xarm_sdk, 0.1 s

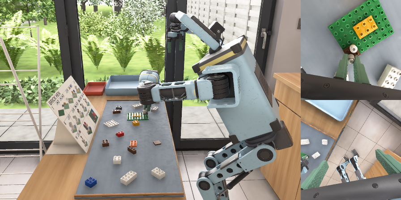R 458 -320 1111, 0 0 -100, -38 -93 0, 110. L 515 41 802, 6 20 -98, 95 -33 -1, 14. Base. Camera -80 1413 1446, 36 -86 -36, -92 -39 0
right.set_servo_cartesian([458.5, -320.1, 1110.7, 180.0, 0.2, -22.2])
right.set_gripper_position(850)
left.set_servo_cartesian([515.0, 40.7, 802.0, -179.6, -12.1, 70.9])
left.set_gripper_position(112)
base.move(0.0, 0.0, 0.0)

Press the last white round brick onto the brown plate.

right.set_servo_cartesian([458.6, -320.0, 1110.3, 180.0, 0.2, -22.2])
left.set_servo_cartesian([515.0, 40.8, 802.9, -179.6, -12.1, 70.9])
left.set_gripper_position(58)
base.move(-0.1, -0.2, 0.0)
